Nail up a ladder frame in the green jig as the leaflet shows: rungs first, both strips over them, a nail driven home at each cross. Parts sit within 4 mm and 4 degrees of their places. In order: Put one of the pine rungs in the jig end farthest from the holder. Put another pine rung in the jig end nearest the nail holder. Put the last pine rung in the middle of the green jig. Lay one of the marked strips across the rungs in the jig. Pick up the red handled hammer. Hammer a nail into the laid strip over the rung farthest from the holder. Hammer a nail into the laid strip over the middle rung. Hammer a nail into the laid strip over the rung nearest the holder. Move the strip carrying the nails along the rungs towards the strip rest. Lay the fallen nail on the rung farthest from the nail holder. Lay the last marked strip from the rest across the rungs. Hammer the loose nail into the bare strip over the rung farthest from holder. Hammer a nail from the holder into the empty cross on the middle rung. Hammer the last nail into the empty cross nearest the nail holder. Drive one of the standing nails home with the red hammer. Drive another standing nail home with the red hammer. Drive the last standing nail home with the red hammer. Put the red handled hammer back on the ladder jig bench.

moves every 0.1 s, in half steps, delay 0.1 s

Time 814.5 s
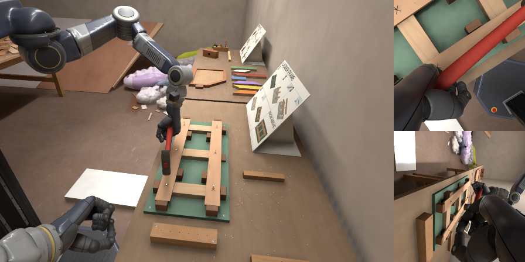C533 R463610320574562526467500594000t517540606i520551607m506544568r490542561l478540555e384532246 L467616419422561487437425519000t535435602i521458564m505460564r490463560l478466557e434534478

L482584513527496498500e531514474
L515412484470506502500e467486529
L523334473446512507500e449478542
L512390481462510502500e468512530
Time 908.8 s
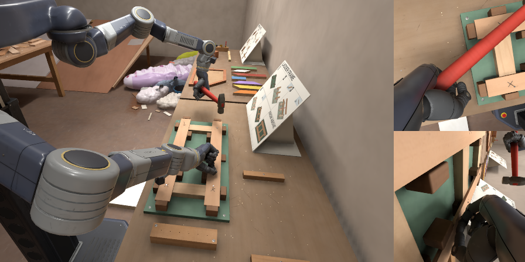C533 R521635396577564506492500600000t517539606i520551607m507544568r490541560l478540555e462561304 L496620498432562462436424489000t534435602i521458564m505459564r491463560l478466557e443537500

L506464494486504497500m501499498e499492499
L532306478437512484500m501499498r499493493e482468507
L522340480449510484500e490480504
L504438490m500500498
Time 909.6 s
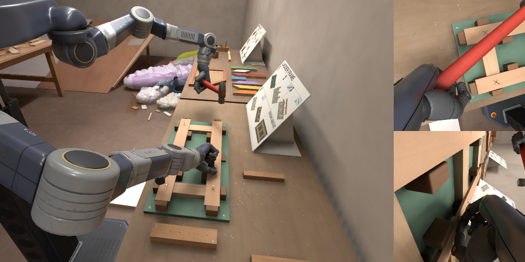C533 R521635396577564506492500600000t517539606i520550606m507544568r490541560l478540555e462561304 L497608496432558455434425503000t534435602i521458564m506460564r490463560l478466557e443537500

L492542503513498501500
L476658516553490512500i500500496r498493492e517528494
L468698519564488514500m500499498e531540485
L496512499503500497500e499500501
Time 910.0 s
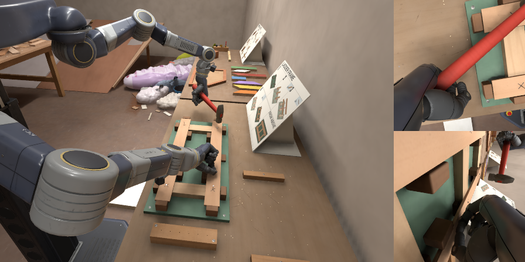C533 R521635396577564506492500600000t517539606i520551606m507544568r490541560l478540555e462561304 L494630498429562467440422481000t534435602i521458564m506460564r490463560l478466557e445540499

L526330481444510483500m500499498e473466511
Rt501501500 L507436496484504493500r499493492l500493490e493490504
L472648515551492510500i500499496e528538488
L480598509528496508500i500498497r500493492e514526494
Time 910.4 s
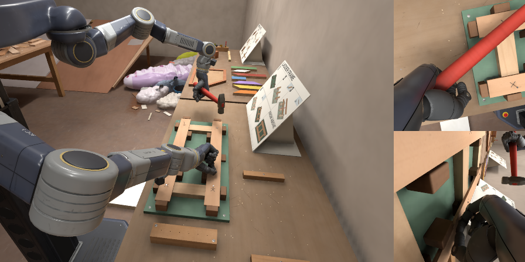C533 R521635396577564506492500600000t517539606i520551607m507544568r490541560l478540555e462561304 L495625498431563465438423485000t534435602i521459563m506460564r490463560l478466557e444538499

L524372484454508487500l499493490e482476507
Rt500502499 L518368490460506487500
L485570505526496502500i500499497e514514494
L471650513548492513500l500493491
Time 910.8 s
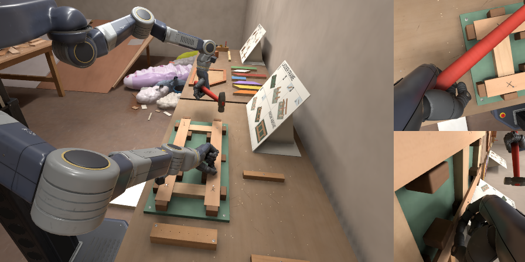C533 R521635396577564506492500600000t517539606i520551607m507544568r490541560l478540555e462561304 L496620498432562461436424490000t534435602i521459563m506460564r490463560l478466557e444537499

L506466494487504496500
L527334484446510484500m499498499r499493493l500493490e476470510
L501478499496502496500e500490497
L471660513554492513500e534536482
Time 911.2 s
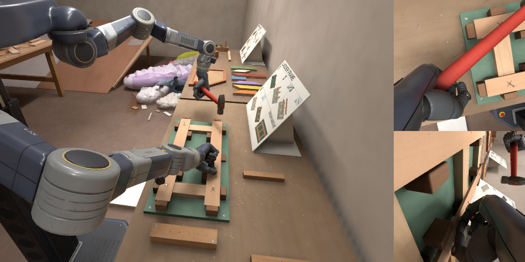C533 R521635396577564506492500600000t517539606i520550606m507544568r490541560l478540555e462561304 L497616497432561460435424493000t534435602i521458563m505460564r490463560l478466558e444538500

L487556502517498505500e508516497
L529338481446508484500i500498497e476470510
L528308482439510483500m501499498e485470505
L510402487467508488500
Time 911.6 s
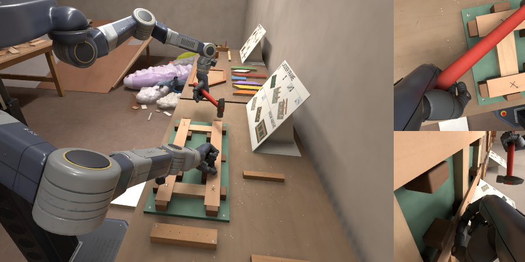C533 R521635396577564506492500600000t517539606i520550606m507544568r490541560l478540555e462561304 L498613496432559457435424497000t534435602i521458564m505459564r490463560l478466557e444538499

L498478496
Li500499497m500500498
hold
hold
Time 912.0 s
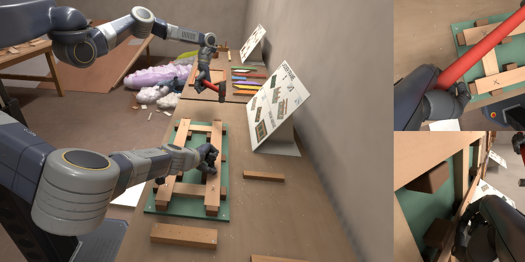C533 R521635396577564506492500600000t517539606i520550606m507544568r490541560l478540555e462561304 L498607496431557455434425504000t534435602i521458564m505459565r490463560l478466557e444537499

L476494505497506497500
L454494514497514494500m500500497e462504525
L435494521497520494500e444496527
L423494526497524494500
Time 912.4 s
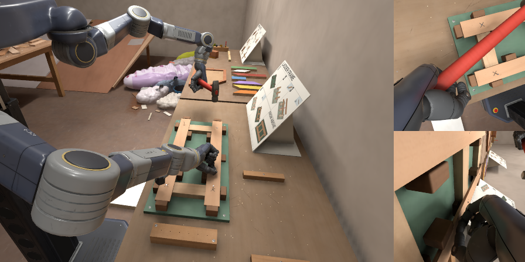C533 R521635396577564506492500600000t517539606i520550606m507544568r490541560l478540555e462561304 L491607498429558460434425509000t534435602i521458564m505460564r490463560l478466557e440537502

L420494526497526494500
L427492524497524494500
L444494518498518496500e463486509
L462496511497510497500i500500496
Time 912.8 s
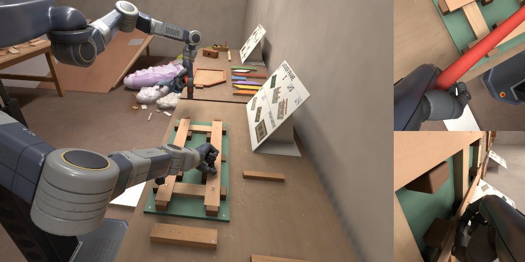C533 R521635396577564506492500600000t517539606i520550606m507544568r490541560l478540555e462561304 L475606505424560474435427520000t534435602i521458564m505460564r490463560l478466557e427533507

L482496502496506499500m501499498
L494496500r500493493
hold
hold
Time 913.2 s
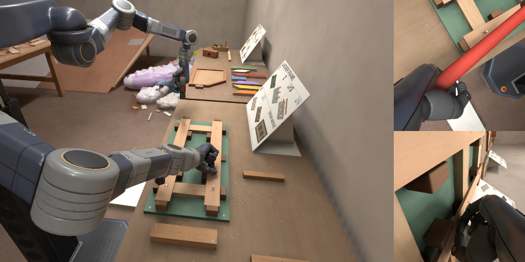C533 R521635396577564506492500600000t517539606i520550606m507544568r490541560l478540555e462561304 L471606506423560477436426523000t534435602i521458564m506460564r490463560l478466557e424531507

L486594509540486502500e501506501
L476660516568478504500m499499499r499493492e513510498
L493534502511496500500m499498499e503504500
L515390487452514493500e486496503
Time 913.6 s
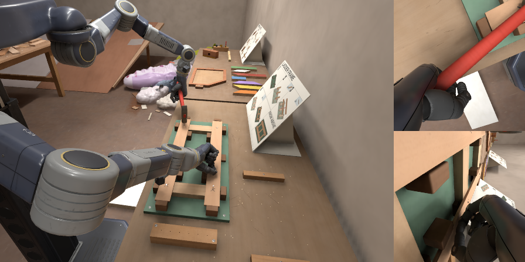C533 R521635396577564506492500600000t517539606i520550606m507544568r490541560l478540555e462561304 L468625508423562487438422497000t534435602i521459563m506460564r490463560l478466557e426532507

L503474497491502495500i500499496e492500503
L480606509544486500500e511512500
L493526499507498501500e503506500
L518394487453514494500i500498497e490496502
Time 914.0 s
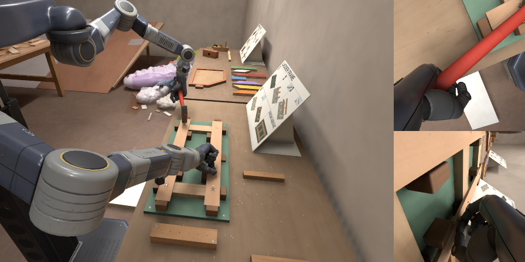C533 R521635396577564506492500600000t517539606i520550606m507544568r490541560l478540555e462561304 L468626508423562487438422496000t534435602i521459563m505459564r490463560l478466557e425532507

L503478497491502495500e494496500
L480608509544486500500e513512498
L492526500507496501500e501508501
L517392488452514495500l499493490e487496502
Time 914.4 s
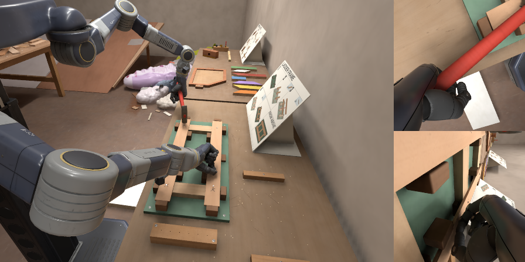C533 R521635396577564506492500600000t517539606i520551606m507544568r490541560l478540555e462561304 L468626508423563487437422496000t534435602i520458563m505459564r490463560l478466557e426532507

L501476499490502496500e496500502
L480608506544486500500m501500497e516512498
L492526500507498501500e503506500
L517394488453514494500e489496503
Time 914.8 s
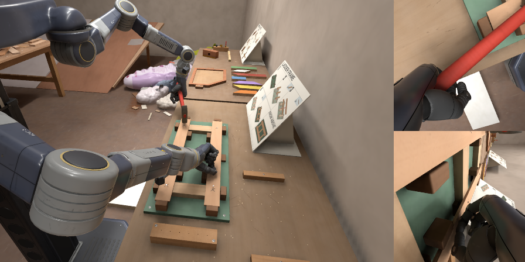C533 R521635396577564506492500600000t517539606i520550606m507544568r490541560l478540555e462561304 L468626508423563487437422496000t534435602i520458563m506460564r490463560l478466557e426532507

L503478497493502496500e496498502
L479606508544486500500e514514500
L492526500507496501500m499499498e501510501
L519376485445516494500i501498497l500493490e490496502
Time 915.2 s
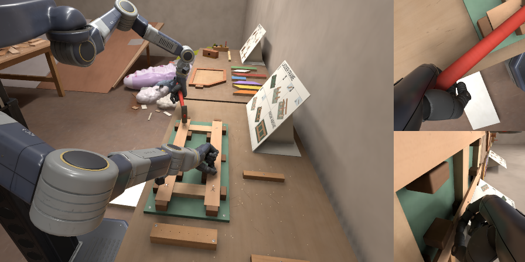C533 R521635396577564506492500600000t517539606i520550606m507544568r490541560l478540555e462561304 L468627508423563487437422495000t534435602i520458563m506460563r490463560l478466557e426532507

L517378488449516493500m499499499
L503452494477506495500
L497494497m500498499
Li500499497
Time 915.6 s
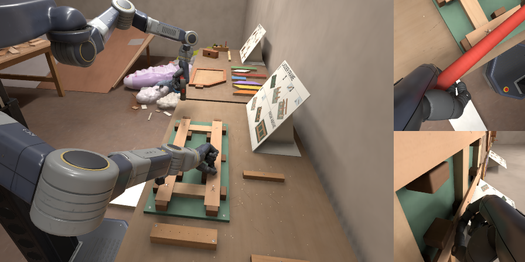C533 R521635396577564506492500600000t517539606i520551606m507544568r490541560l478540555e462561304 L471608507424561477435426521000t534435602i521458564m505460564r490463560l478466557e424531507

hold
hold
hold
L497486494
L496474493494502497500i500499497
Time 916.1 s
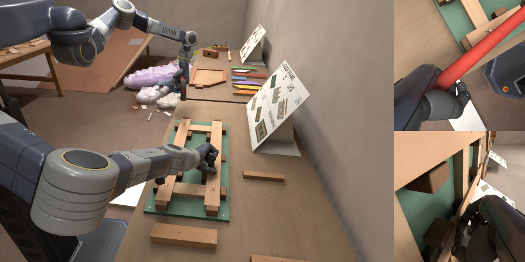C533 R521635396577564506492500600000t517539606i520550606m507544568r490541560l478540555e462561304 L471608507423560477436426520000t534435602i521458564m505460564r490463560l478466557e424531507

L497472494493502496500m500499498
L497478494r499493492
hold
L500494497
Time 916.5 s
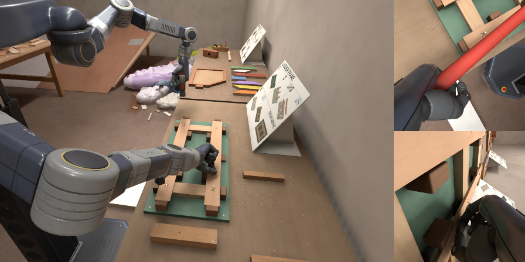C533 R521635396577564506492500600000t517539606i520550606m507544568r490541560l478540555e462561304 L471603506424560477435427522000t534435602i521458564m505460564r490463560l478466557e423529507

hold
Ll499493491
L497498497
L489568506521492501500
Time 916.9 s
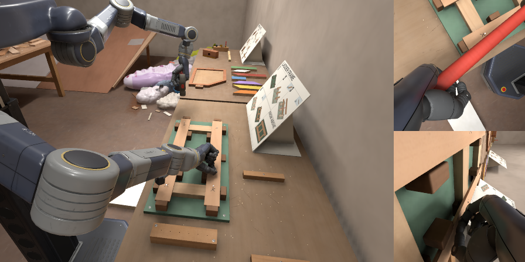C533 R521635396577564506492500600000t517539606i520550606m507544568r490541560l478540555e462561304 L471603506424560477435427522000t534435602i521458564m505460564r490463560l478466557e423528507

L478680520561480506500e517538505
L482644513547486503500m500498498
L507442490477506495500i500499496l500493490e487494502
L514366486456512491500e477476501
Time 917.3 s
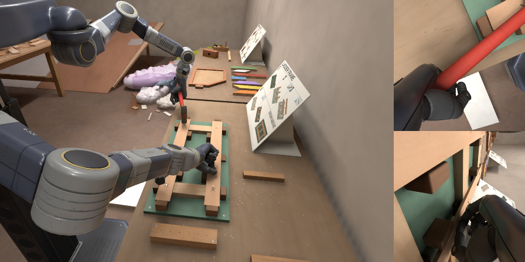C533 R521635396577564506492500600000t517539606i520550606m507544568r490541560l478540555e462561304 L468625508423562486437422499000t534435602i521458564m505460564r490463560l478466558e425534507

L496522499508498497500e504500498
L479646513548486505500
L499510499500500500500i500499497
L521354481447516491500e477476501
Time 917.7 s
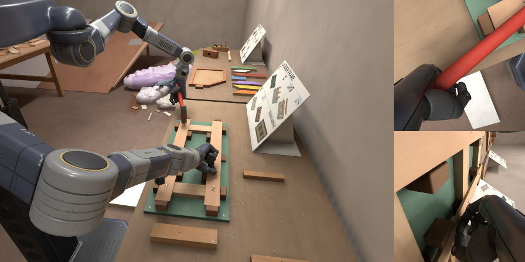C533 R521635396577564506492500600000t517539606i520550606m507544568r490541560l478540555e462561304 L468628508423563487437422495000t534435602i521458563m505459564r490463560l478466557e425534507

L501460493487504496500e496488499
L479640513548486505500e530530498
L489570506521494504500i500498498m500499498e514518500
L518370481452514493500e477478501
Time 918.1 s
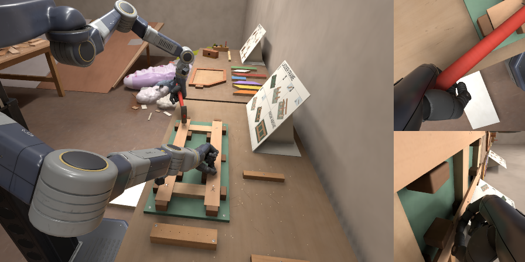C533 R521635396577564506492500600000t517539606i520551606m507544568r490541560l478540555e462562304 L467629509423563488438422494000t534435602i521459563m505459564r490463560l478466557e425533507

L507416490473508494500e482484502
L483612509540488502500m500500498e523526499
L483604509531490505500e521528501
L514402486463512495500e483486500
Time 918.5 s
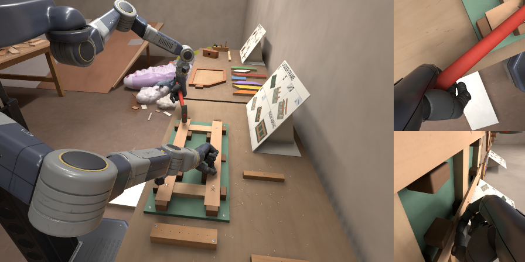C533 R521635396577564506492500600000t517539606i520551606m507544568r490541560l478540555e462562304 L467629508423563487438422494000t534435602i520458563m505460564r490463560l478466557e425533507

L511388488464512494500e480478500
L490572504525492499500e514516500
L480628512540486505500e525528499
L505454491480506498500e493490499
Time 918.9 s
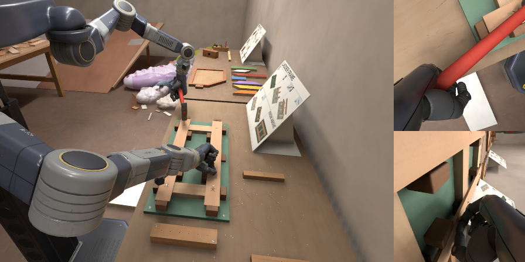C533 R521635396577564506492500600000t517539606i520551607m507544568r490541560l478540555e462561304 L468627508423563487437422495000t534435602i520458563m505460564r490463560l478466557e424532507

L519326480442518491500r499493493e475472501
L514364480454514490500e486484500
hold
L499494499
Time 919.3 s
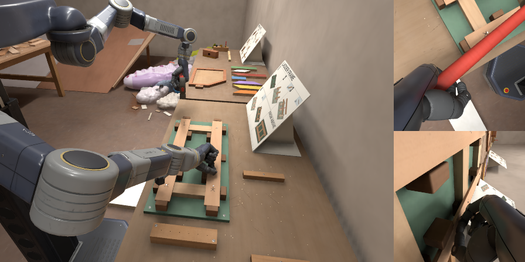C533 R521635396577564506492500600000t517539606i520551606m507544568r490541560l478540555e462561304 L471605506425562477434427520000t534435602i521458564m505460564r490463560l478466557e422529507

Lm500498498
hold
L498496496i500499496
L493548502516496501500
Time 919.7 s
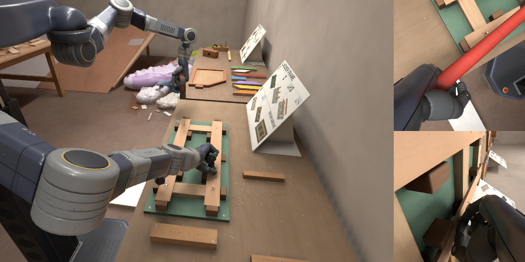C533 R521635396577564506492500600000t517539606i520550606m507544568r490541560l478540555e462561304 L471605506424561477435427520000t534435602i521458564m505460564r490463560l478466557e422529507

L481658515554484507500l499493491e524528501
L478670517557484507500e535532498
L501486496494502497500r499493492e497498500
L518354481449514490500e470474502
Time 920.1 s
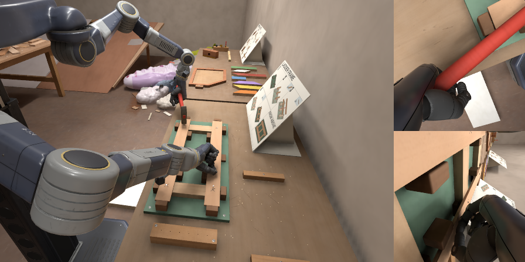C533 R521635396577564506492500600000t517539606i520550606m507544568r490541560l478540555e462561304 L468628509422562488438422495000t534435602i520458563m505459564r490463560l478466558e427534507

L500478494494502494500m500499498e493496502
L479644516550486503500e532532498
L490554504514496503500l500493490e514514500
L519358483449514493500e476476502
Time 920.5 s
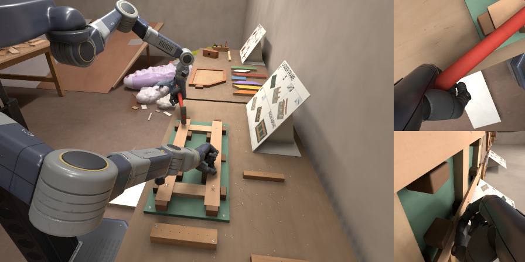C533 R521635396577564506492500600000t517539606i520550606m507544568r490541560l478540555e462561304 L467630509423563489438422493000t534435602i520458563m505459564r490464560l478465558e426533507

L510410490472508495500e483484500
L483608509537490502500m500500498e524524498
L482618510537490505500i501498497e525528499
Rt501502500i500498500 L511426488472508495500i501498497e484488502
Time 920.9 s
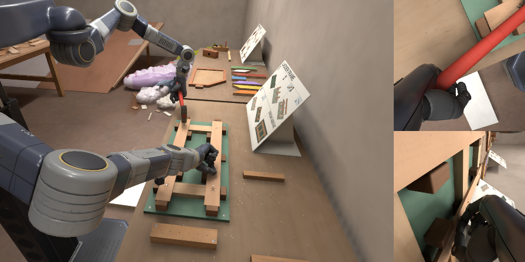C533 R521635396577564506492500600000t517539606i520551606m507544568r490541560l478540555e462561304 L467629508423562488438422494000t534435602i520459563m505460564r490463560l478466558e426532507

L515364487455512493500r500493493
L494522500510498498500l500493490e506506500
L478654515552486506500e537532496
Ri500499499 L493550502514496503500e511512500
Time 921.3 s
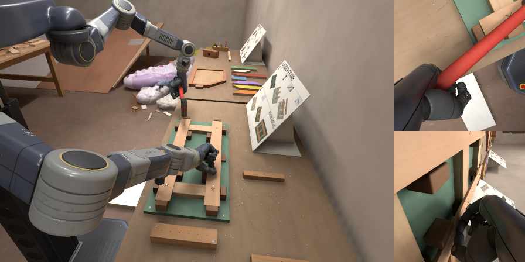C533 R521635396577564506492500600000t517539606i520551607m507544568r490541560l478540555e462561304 L468626509423563487437422497000t534435602i521458564m505460564r490463560l478466557e424531507

Rt500502499 L515388484462510494500i500498498e475480503
Rt501504498i500499499m500500501r500500501 L517346480449516493500e469484504
Rt501506497i500496498m500500499r500501499l501501499 L501474493490504496500i499499497e485518507
Rt501507497m500500497r500501498l501501498 L482630516543486505500e514542505
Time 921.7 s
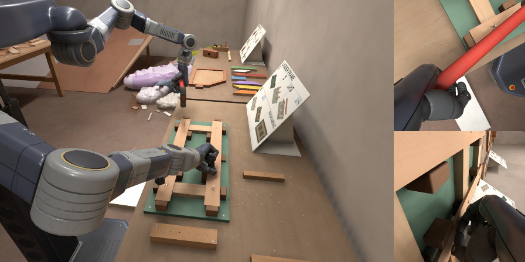C533 R521635396577564506492500600000t517540606i520551606m507544568r490541560l478540555e462561304 L470611506424562481435425514000t534435602i521458564m505460564r491463560l478466557e423530507

Ri501494498r500501497 L482640516547486506500e527538501
Rm500500497l500501498 L505460491484504496500i500499497e494492500
Rm500501498r500501498 L517348480447514491500r499493493e475470501
Rm500501498l500501499 L500484497497502497500e500498500
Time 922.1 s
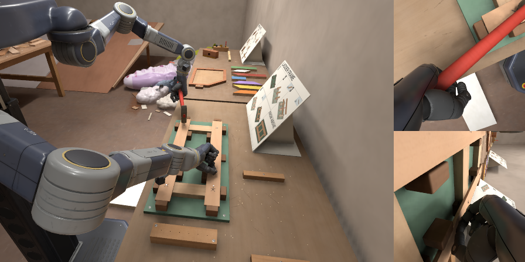C533 R521635396577564506492500600000t517540606i520550607m507544564r490542558l478541552e462561304 L469619508424562483436423505000t534435602i520457564m505460564r491463560l478466557e424535508

Rr500501499l500500499 L481642515548486505500e528534499
L494534500509498503500e507514501
L518356481449514493500r499493493e477474501
L503448494484504496500e492488500
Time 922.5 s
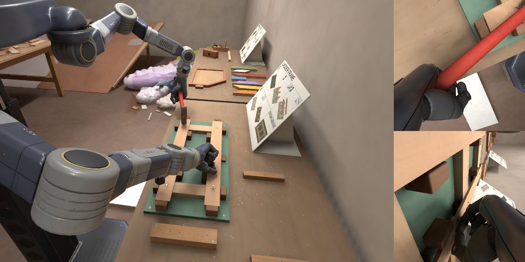C533 R521635396577564506492500600000t517540606i520550607m507545563r490543556l478542551e462561304 L469621508423562485437422503000t534435602i521457564m505460564r490463560l478466557e424535508

Rt501505498i500496498m500501499r499500499l500501499 L480634512547486503500e530530498
Rt501501499i500499499m500500501r499500500l501500500 L490572504520494502500e514518500
Rm500499503r500499502l501499502 L519370483452514493500e480478500
Rm500499504r500499503l501499503 L508414491473508494500e484484502
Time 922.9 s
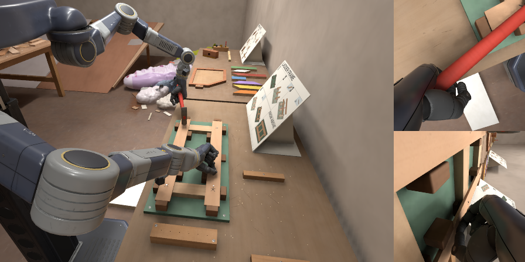C533 R521635396577564506492500600000t517539606i520550606m507545563r489543556l478542551e462561304 L469623508423562485437422501000t534435602i520457564m505460564r490463560l478466557e425535508

Rm500499503r500499503l500499503 L483612509540490502500e524524498
Rt501505498i501496499 L482602510531490505500
Rt501507497i501495498m500500499r500500499l500500499 L512400487462510494500l499493490e484484502
Rm500501498r500501498 L511386488463510492500m500498498e479478502
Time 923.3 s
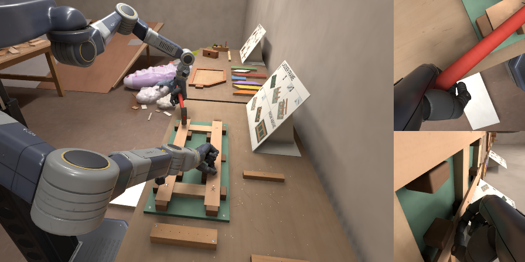C533 R521635396577564506492500600000t518539606i521550606m507544567r490542560l478540554e462561304 L468625508423562486437422499000t534435602i520458564m505460564r490463560l478466557e425536508

Ri500495498m500501497r500501497l501501498 L490572502525494499500e514518500
Rl500501498 L482624510541488506500i501499497e525532499
L508446491477506498500e494494500
Rm500500499 L515368487455512493500l500493490e477474501
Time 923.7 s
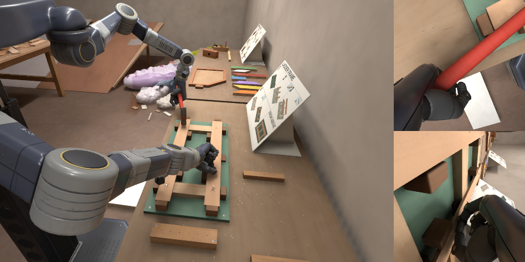C533 R521634396577564506492500600000t517540606i521549607m507545564r490543557l478542551e462561304 L468628508423562487438422497000t534435602i521458564m505459564r490463560l478466557e425536508

Ri499496498 L494526500511498497500e506502500
Rr500501499 L480636512547486506500e525532499
Rt500501499i499500499 L501490496494502500500i500499497e501506501
Rt501501499i501500500m500500502r500499501l501499501 L519358483450514491500m499499498e477472501
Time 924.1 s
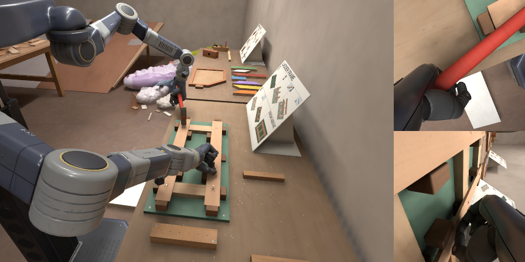C533 R521635396577564506492500600000t517540606i519550607m507545563r490543556l478542551e462561304 L468629508423562488438422495000t534435602i521458563m505459564r490463560l478466557e425535508

Rm500499503r500498503l501499502 L500486497497500497500i499499496e499494499
Rm500499504r500499503l501499503 L479640513548486505500m500500498e531536499
Ri500499500r500500502 L493532502507498501500e507512501
Rr500500502 L521356481447514491500i500498497e477474501
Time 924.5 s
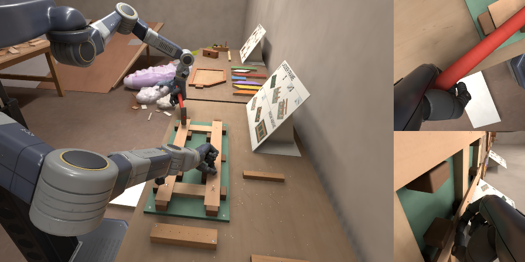C533 R521635396577564506492500600000t517539606i520550606m507544566r490542559l478540553e462561304 L467631508423562488438422494000t534435602i520458563m505460564r490464560l478466557e426535508

Rm500500501 L504448493484504496500e492490500
Rl500500501 L480634512547488503500e530530498
L489570506521494504500m500499498e514518500
L518370481452514493500e477476501
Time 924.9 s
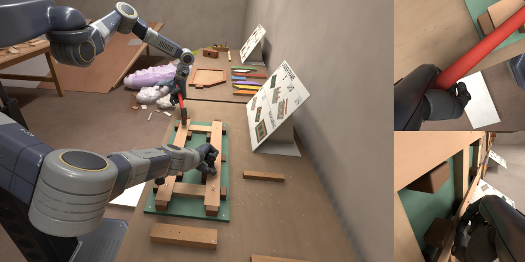C533 R521635396577564506492500600000t517539606i520551607m507544568r490542560l478540555e462561304 L467631508423562489438422493000t534435602i520458563m505460564r490464560l478466557e426535507

L508414491473508494500e482482502
Rl501500500 L483612509540490502500i500499497e523528499
L483602509531490505500e520526500
L514400486462510494500e483482500
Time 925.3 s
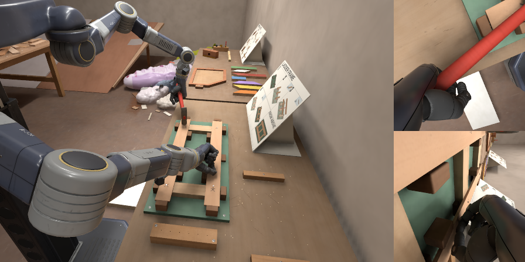C533 R521635396577564506492500600000t517539606i520551607m507544568r490542560l479540555e462561304 L467631508423562488438422494000t534435602i520458563m505460564r490463560l478466557e425534508

L521322481440518490500e476468499
L511392483462512491500i501499496
L498472493
L500498497494500500500
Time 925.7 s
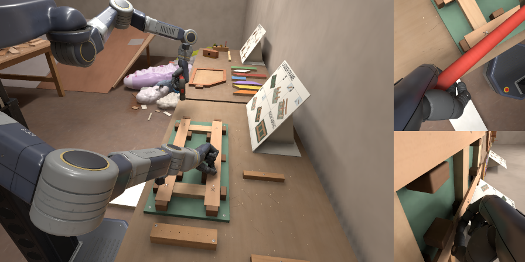C533 R521635396577564506492500600000t517539606i520551607m507544568r490542561l479540555e462561304 L471606506424561478435427520000t534435602i521458564m505460564r490463560l478466557e422530507

Lr499493492
Li500499496m501499499
L497500497499500499500
L486584512528490502500e506514503
